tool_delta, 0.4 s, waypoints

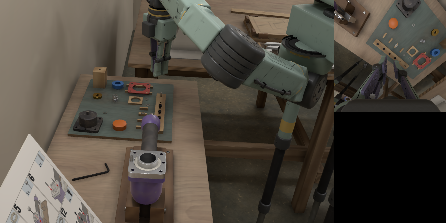R 4 491 1036, 1 100 -2, -62 2 79, 17. Camera 666, 3 52 85, 100 -6 0

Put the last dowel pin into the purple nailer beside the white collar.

R437564544500500500501
